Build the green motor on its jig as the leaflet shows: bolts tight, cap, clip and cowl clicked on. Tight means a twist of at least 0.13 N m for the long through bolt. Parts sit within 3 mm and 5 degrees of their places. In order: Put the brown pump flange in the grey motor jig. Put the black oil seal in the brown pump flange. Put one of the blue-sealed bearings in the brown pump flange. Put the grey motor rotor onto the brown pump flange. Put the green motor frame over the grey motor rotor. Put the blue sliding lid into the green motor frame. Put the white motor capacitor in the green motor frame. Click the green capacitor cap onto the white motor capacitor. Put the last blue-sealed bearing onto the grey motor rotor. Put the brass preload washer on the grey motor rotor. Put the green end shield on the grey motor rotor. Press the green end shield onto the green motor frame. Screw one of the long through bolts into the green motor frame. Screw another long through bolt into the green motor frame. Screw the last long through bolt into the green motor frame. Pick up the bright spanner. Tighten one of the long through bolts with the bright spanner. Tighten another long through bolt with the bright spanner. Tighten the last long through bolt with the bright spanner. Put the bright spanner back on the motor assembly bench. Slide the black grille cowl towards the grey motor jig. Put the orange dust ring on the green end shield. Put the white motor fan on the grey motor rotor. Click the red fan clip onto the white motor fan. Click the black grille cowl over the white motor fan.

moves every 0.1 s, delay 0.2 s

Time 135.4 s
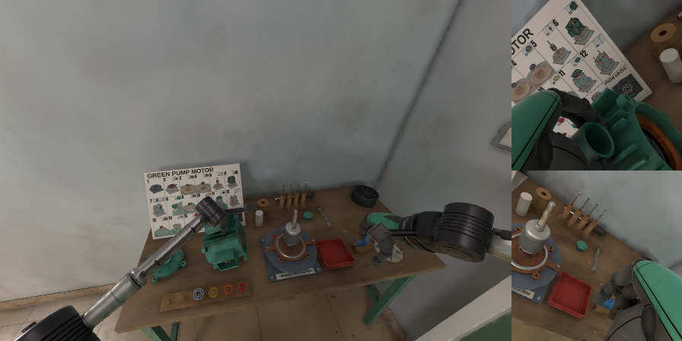C534 R567603320500600499497501600027t515518624i515576625m506544574r490540566l479539559e627543232 L468636362499600502516502401028t515470624i525428626m506425626r490457556l478458551e421596269

L514482501
L513482501
L511483501503500499500
L508483500
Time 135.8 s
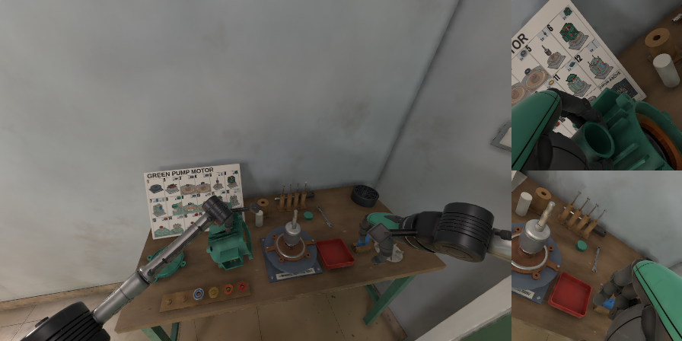C534 R567603320500600499497501600027t515518624i515576625m506544574r490540566l479539559e627544232 L472636363499600502516502401028t515470624i525428626m506424626r490457556l478458551e423596271

L505484499502499499500
L503486498501499499500
L499487497501499497500
L496487496503500496500e491500496
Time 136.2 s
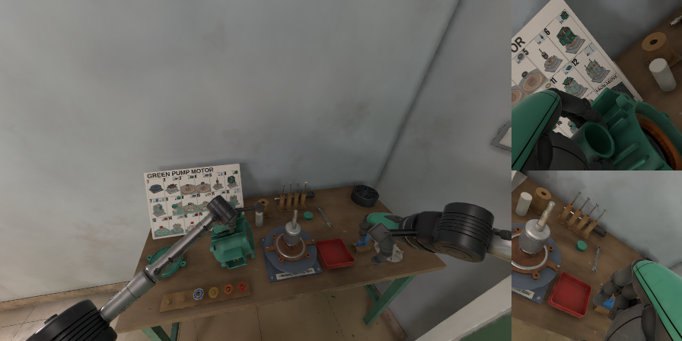C534 R567603320500600499497501600027t515518624i515576625m506544574r490540566l479539559e627543232 L475637364499600502517502401028t515470624i525428626m506425626r490457556l478458551e426597272

L492487495504500494500e486500492
L489489494504500493500e484501489
L484490495503500492500e482500487
L482491495503500490500e480499487
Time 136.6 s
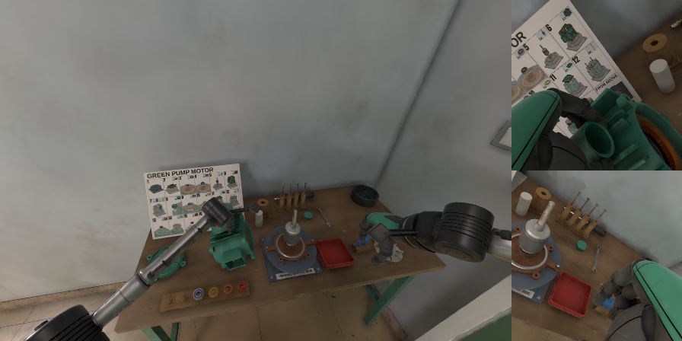C534 R567603320500600499497501600027t515518624i515576625m506544574r490540566l479539559e626544233 L472637363506600504517503402028t515469624i525428626m506425626r490457556l478458551e422597269

L481493495502499490500e479498486
L481498495502499490500e480498486
L481499495502500490500e481498486
L480501495502500490500e482497485
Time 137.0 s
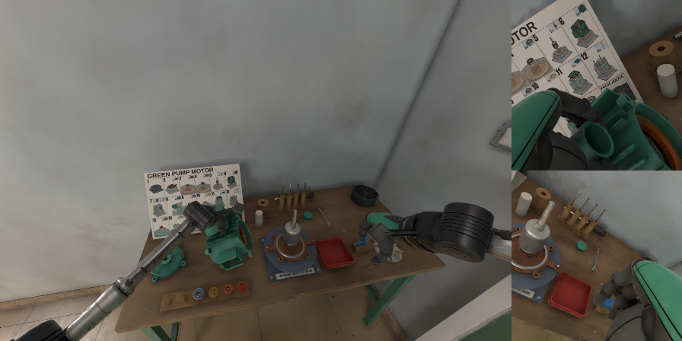C534 R567603320500600499497501600027t515518624i515576625m506544574r490540566l479539559e626544233 L467637363517598507518503402027t514469624i525429626m506425626r490457556l478458551e416597265

L480502495501500490500e483497485
L481506495501500490500e484496486
L484507495501500492500e486497489
L489506495501500494500e490497491
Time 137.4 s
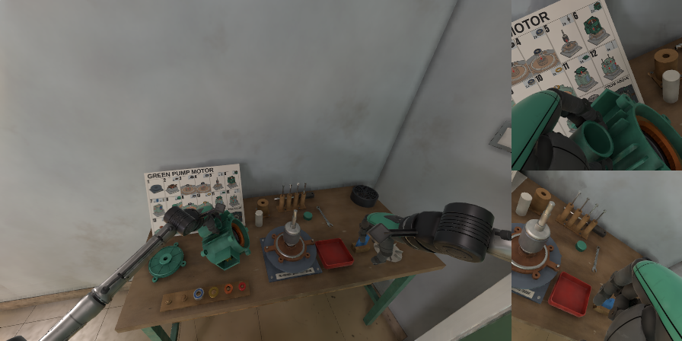C534 R567603320500600500497500600027t515518624i515576625m506544574r490540566l479539559e626544233 L461637363531595509519503402027t514469624i525429625m506425625r490457556l478458551e410596260

L494505495e495499495
L497504496499500499500e498499498
Le500501500
L500503498
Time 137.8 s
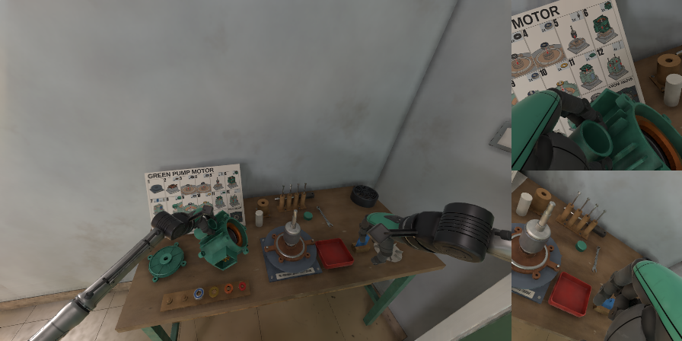C534 R567603320500600500497500600027t515518624i515576625m506544574r490540566l479539559e627544234 L457638362538592511519503402025t515468623i525429625m507426625r490457556l478458551e406595257

hold
L499503498500500499500
L496504497500500497500
L491506497500500495500
